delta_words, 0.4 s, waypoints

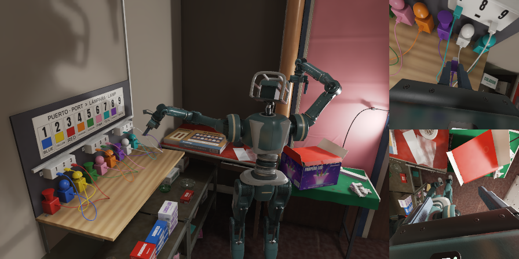R 732 413 1864, 0 100 0, 100 0 3, 110. L -326 644 1643, -58 81 9, 15 0 99, 16. Base. Camera 827, 0 35 94, 100 0 0

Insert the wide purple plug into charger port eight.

R right 0 L left 71 up 18 away 35 cw 9 tipleft 1 close 16 B500500500
